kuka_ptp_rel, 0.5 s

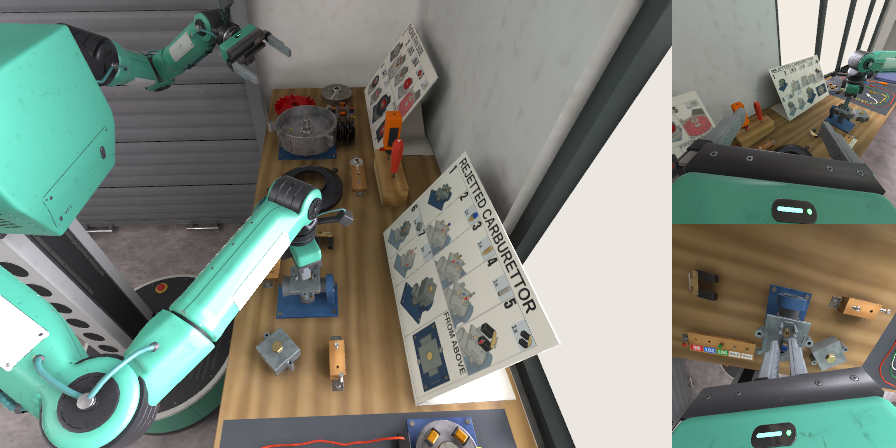R joints 72 29 -77 95 -105 95 36, 597 -106 130, 0 0 -100, 47 -88 0, 14. L joints -18 57 38 138 -93 47 -21, 475 350 360, 80 -55 -23, -59 -77 -22, 110. Torso joints 656. Base. Camera 694 -529 764, -4 66 -75, 100 6 0

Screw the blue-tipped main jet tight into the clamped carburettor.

R: PTP_REL {A1 3.17, A2 0.59, A3 -4.31, A4 0.12, A5 2.50, A6 -3.09, A7 -63.89}
